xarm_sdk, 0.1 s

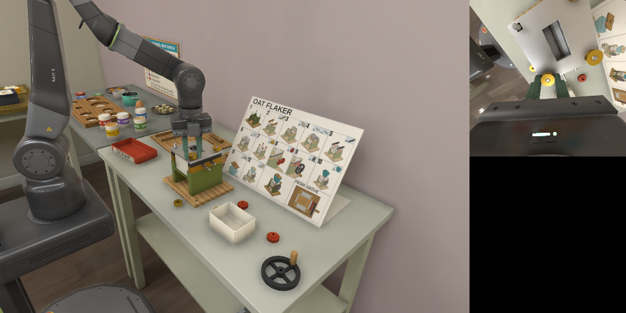R 406 -202 1020, 0 0 -100, 92 -38 0, 27. Base. Camera -20 -872 1431, 59 66 -47, 76 -65 2
arm.set_servo_cartesian([405.9, -201.6, 1019.9, 179.9, -0.1, 67.4])
arm.set_gripper_position(207)
base.move(0.0, 0.0, 0.0)

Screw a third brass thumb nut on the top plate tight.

arm.set_servo_cartesian([406.4, -201.9, 1020.5, 179.7, 0.0, 38.0])
arm.set_gripper_position(129)
base.move(0.1, -0.1, 0.0)
